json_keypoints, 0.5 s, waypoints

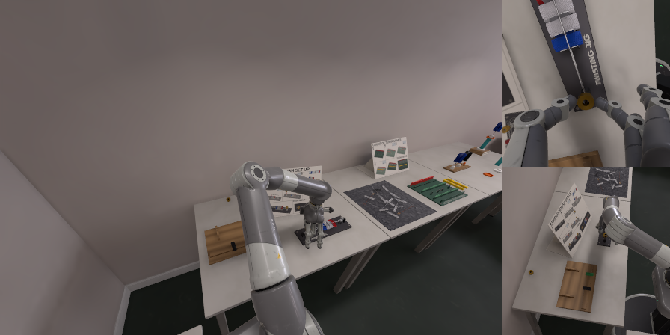R 399 -425 71, 0 0 -100, -90 45 0, 32, tips 0 -30 175, 30 97 176, 0 26 177, -30 97 176. Camera 20 116 850, 75 -38 -55, -45 -89 0
{"arm": {"points": [398.8, -424.8, 190.6, 422.3, -436.7, 70.6, 375.5, -413.4, 70.5], "thumb": [0.0, -29.5, 175.5], "index": [30.3, 96.7, 175.6], "middle": [0.0, 26.1, 177.3], "ring": [-30.3, 96.8, 175.6]}}

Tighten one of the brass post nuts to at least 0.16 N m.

{"arm": {"points": [398.3, -426.0, 191.5, 421.9, -409.0, 71.5, 375.0, -443.1, 71.4], "thumb": [0.0, -32.0, 175.9], "index": [30.3, 122.5, 158.8], "middle": [0.0, 29.3, 178.5], "ring": [-30.3, 123.4, 157.7]}}
